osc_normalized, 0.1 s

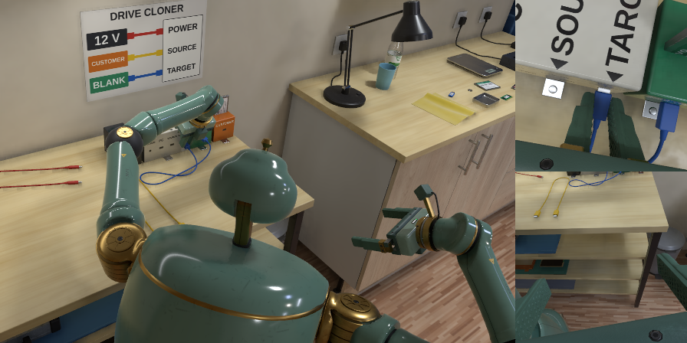R 360 -242 222, 41 76 -50, 91 -41 11, 110. L 734 356 50, 24 38 -90, 83 -56 -1, 16. Base. Camera -564 -185 938, 80 19 -57, 30 -95 12

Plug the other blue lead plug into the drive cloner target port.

[0.000, 0.000, 0.000, 0.000, 0.000, 0.000, -1.00, 0.002, 0.001, -0.001, -0.049, 0.028, 0.005, 1.00, 0.000, 0.000, 0.000]
